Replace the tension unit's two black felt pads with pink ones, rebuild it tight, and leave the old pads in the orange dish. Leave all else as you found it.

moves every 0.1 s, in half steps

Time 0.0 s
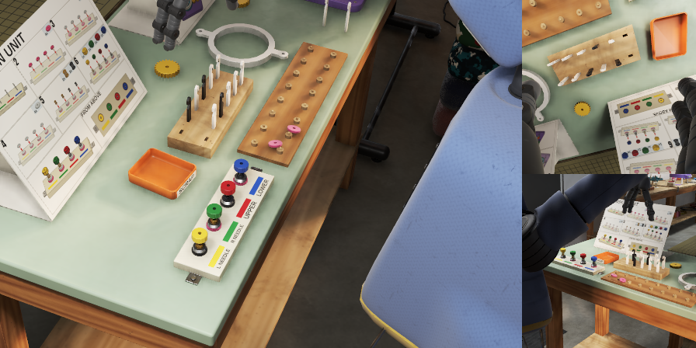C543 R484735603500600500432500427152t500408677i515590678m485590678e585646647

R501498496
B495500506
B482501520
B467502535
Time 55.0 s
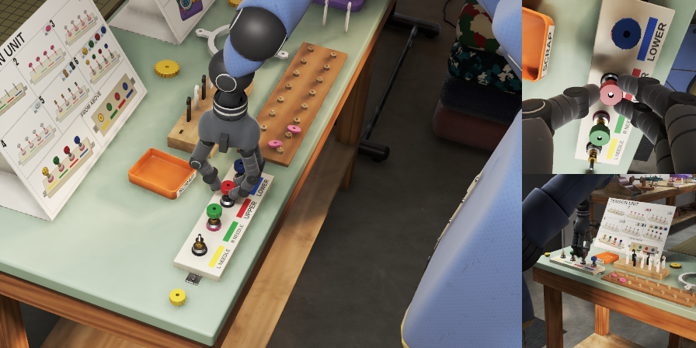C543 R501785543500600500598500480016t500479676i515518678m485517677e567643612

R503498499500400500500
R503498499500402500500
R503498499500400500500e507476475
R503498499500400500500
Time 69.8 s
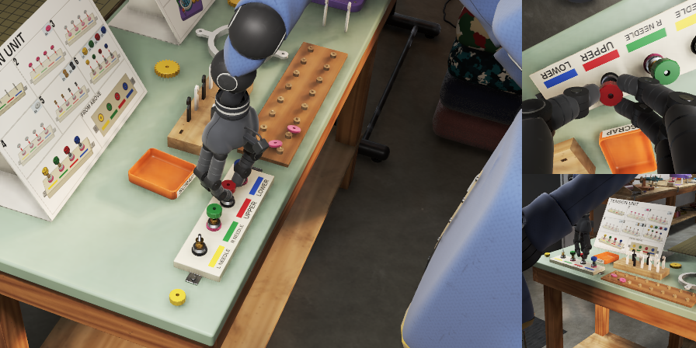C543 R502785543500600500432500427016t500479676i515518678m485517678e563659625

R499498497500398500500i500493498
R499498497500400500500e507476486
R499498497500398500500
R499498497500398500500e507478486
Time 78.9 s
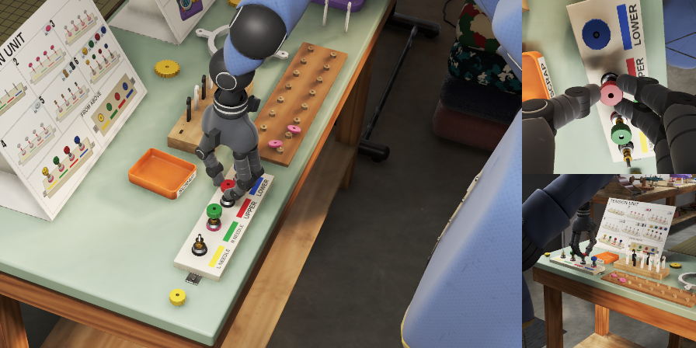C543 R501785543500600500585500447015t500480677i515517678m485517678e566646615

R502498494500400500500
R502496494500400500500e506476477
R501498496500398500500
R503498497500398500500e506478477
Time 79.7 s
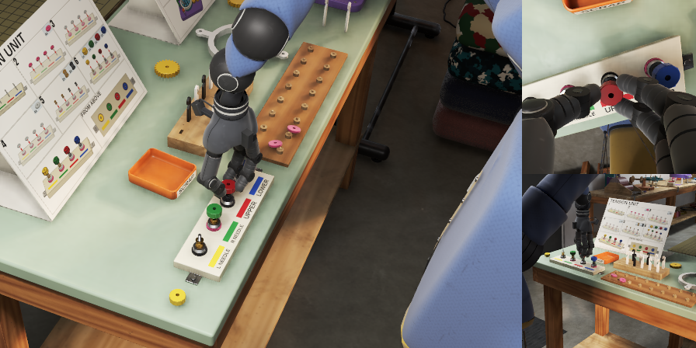C543 R501785542500600500561500580015t500480677i515517678m485517678e569635605

R503496499500400500500
R503496499500398500500e506478470
R503498499500400500500
R503498499500400500500e504478470
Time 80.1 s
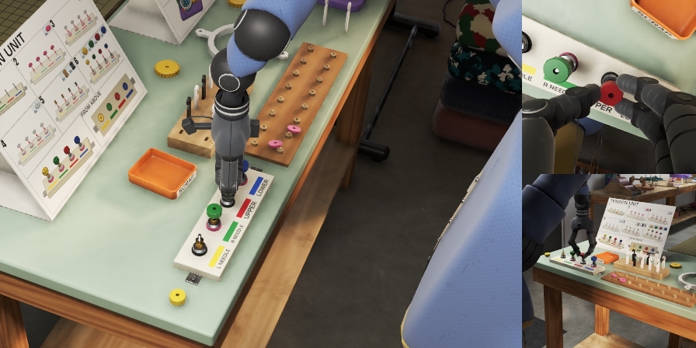C543 R502785542500600500491500600015t500480677i515517678m485517678e571630598

R503496499500400500500
R502496501500400500500
R500496500500412500500e504484470
R500498500500448500500
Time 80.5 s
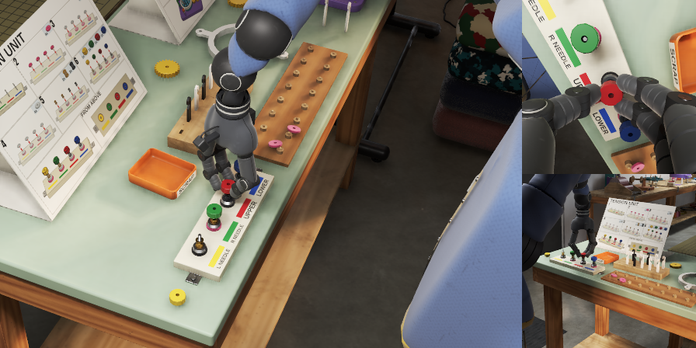C543 R502784543500600500428500570015t500480677i515517679m485517678e573625592

hold
Rt500511496
Rt500509497i500494498m500496498
Rt500506498i500496499m500497499
Rt500501500i500499500m500499500
Rt500499500i500501500m500501500
Rt500498500i500502500m500502500
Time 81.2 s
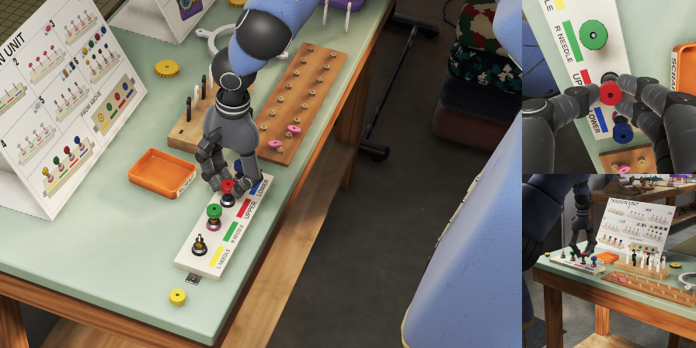C543 R502784543500600500423500564017t500479678i515518679m485518678e573625591

R501498498500514500500t500497500i500504500m500504500
R499498496500550500500t500496499i500506499m500506500
R499498496502582501500t500494499i500507499m500506500
R499498496503598499500t500496499e488524528
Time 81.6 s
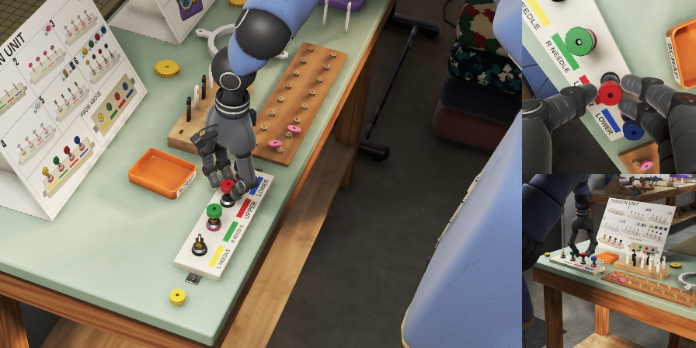C543 R502784543500600500448500585027t500474677i515524678m485523678e572627595

R499498496500600500500t500499500i500502500
R499498496500598500500m500501500e491524531
R501498498500600500500
R499498497502600501500
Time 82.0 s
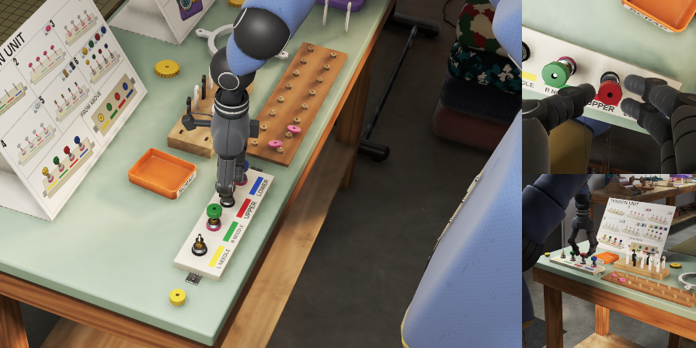C543 R502784543500600500519500598031t500473677i515526678m485525678e571632601

R499500497502600501500e488528528
R499498497500598500500
R499498496500598500500e491526526
R501498498500598500500
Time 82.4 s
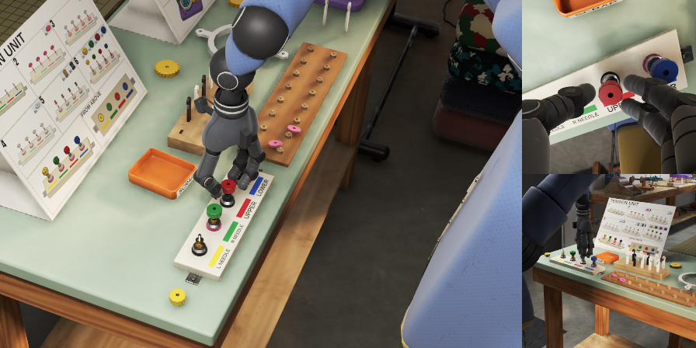C543 R501784543500600500580500560030t500473677i515526678m485525678e569637607

R501500498502600501500e489526524
R501500498501600498500
R501498498501600498500e490526522
R500498500502598501500
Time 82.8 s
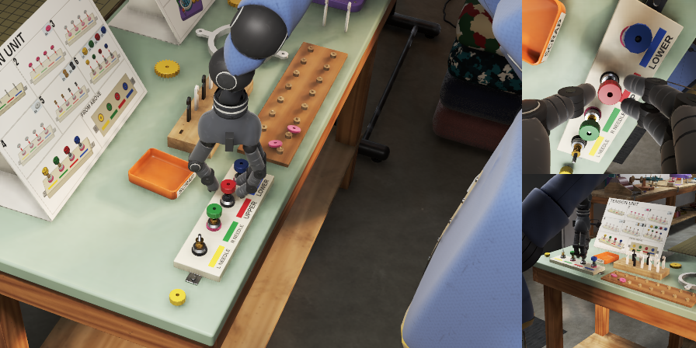C543 R501784543500600500600500501030t500473677i515526678m485525678e567643613

R501498498502600501500
R501498498500600500500e491528524
R500498500500600500500
R501498498502598501500
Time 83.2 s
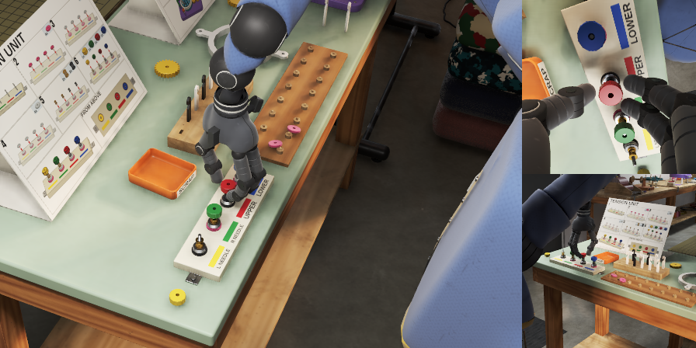C543 R501784543500600500568500427030t500473677i515526678m485525678e566648617

R503500499500598500500e491528518
R501498496500598500500
R501498496500598500500
R501498496500600500500e492528516
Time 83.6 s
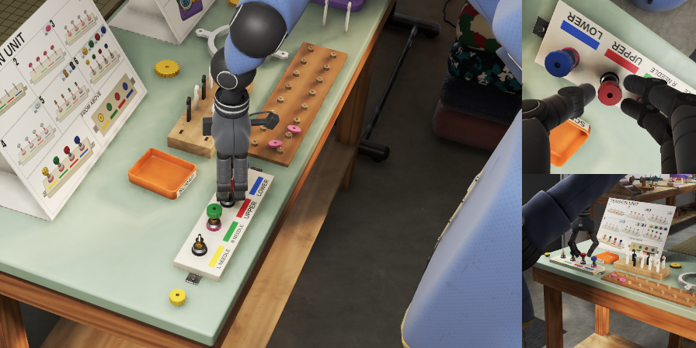C543 R501784543500600500503500400030t500473677i515526678m485525678e565654622

R501498498500600500500
R503498497501600498500e493524514
R503498497501600498500
R501498496502600501500e491526514
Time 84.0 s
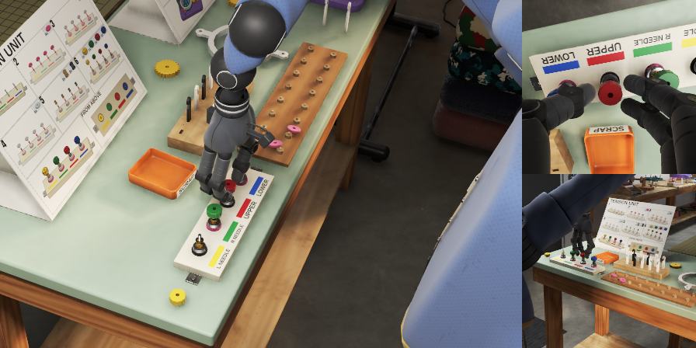C543 R502784543500600500435500424030t500473677i515526678m485525678e563658625

R501500496502598501500
R501498496500580500500e494520511
R501498496500542500500
hold
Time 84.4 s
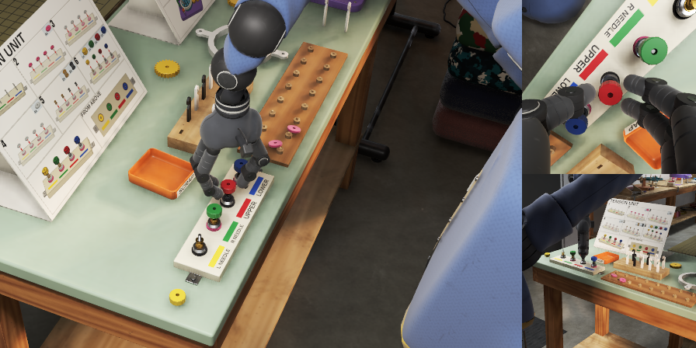C543 R502784543500600500405500468030t500473677i515526678m485525678e562662626

hold
R499498497500500500500
hold
Rt500506500i500495500m500495500
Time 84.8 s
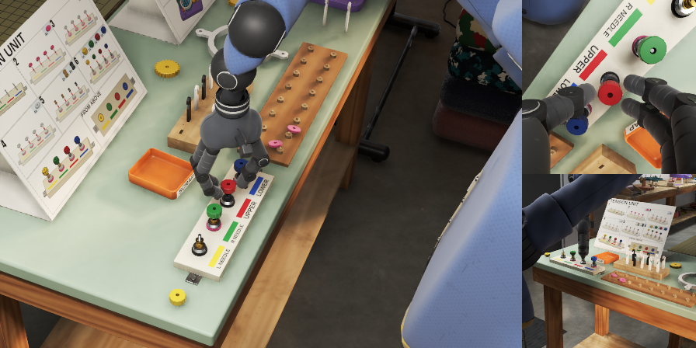C543 R502784543500600500405500470030t500473677i515526678m485525678e562662626

hold
R501498498500498500500t500506500i500495500m500495500
R501500498t500501500i500495500m500495500
Ri500495500m500495500
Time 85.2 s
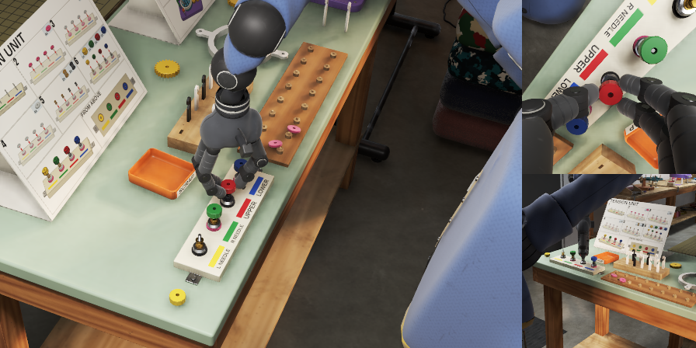C543 R502784543500600500405500469020t500478677i515520678m485520678e562662627

Ri500495500m500495500
R501500498500498500500t500505498i500499499m500499499
Rt500509497i500497498m500497498
Rt500512496i500495498m500495498
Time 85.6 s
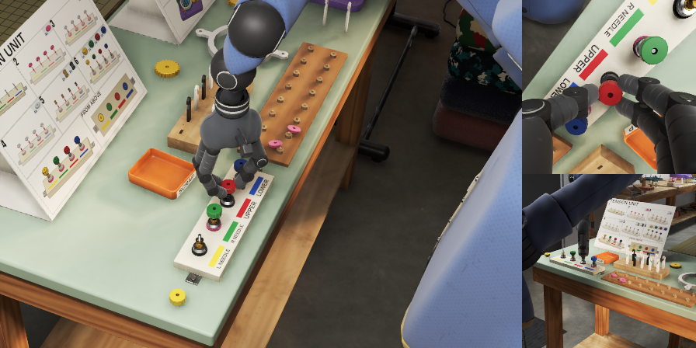C543 R502785543500600500405500468018t500478677i515519678m485518678e562662627

Ri500493498m500493498
R499498497502480501500
R499498497502442501500
R499498497500412500500m500495498e506480489
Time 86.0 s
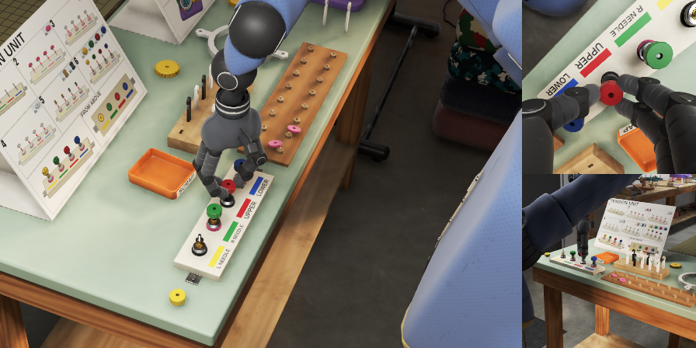C543 R502785543500600500413500452016t500479677i515518678m485517678e562661626

R499498497500402500500
R499498497500400500500e507478486
R499498497500400500500
R499496496500402500500e505478485
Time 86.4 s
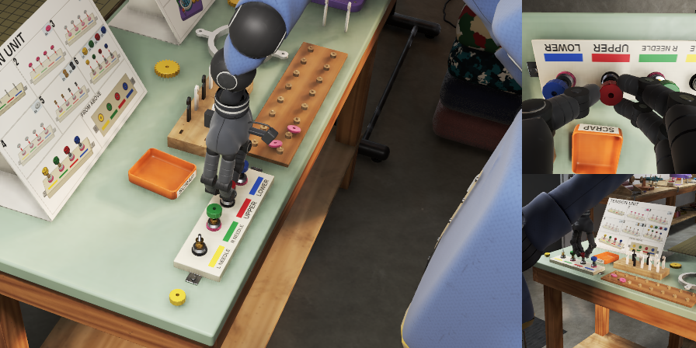C543 R502785544500600500467500405016t500479677i515518678m485517678e564656623

R499496496500402500500
R499498496500400500500e506478483
R499498496500400500500
R499496496500402500500e505476480
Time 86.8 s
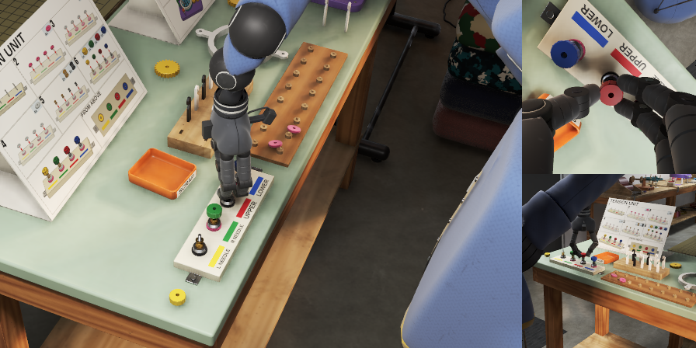C543 R501784543500600500539500408016t500479677i515518678m485517678e565651619

R501498496500402500500
R501498496500400500500e505476480
R501498496500400500500
R501496496500400500500
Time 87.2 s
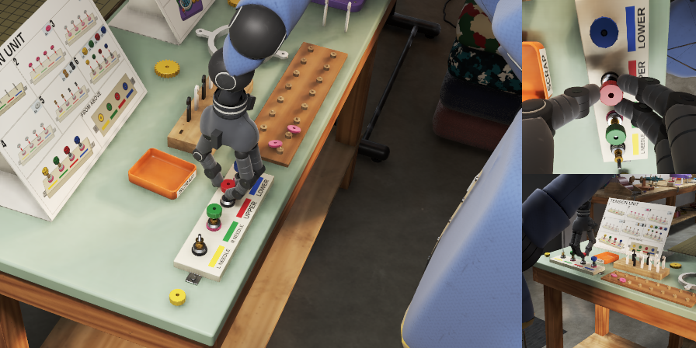C543 R501785543500600500590500457016t500479677i515518678m485517678e566645615

R501498496500400500500e507478479
R501498496500400500500
R503496497500402500500e508476477
R503498499500402500500
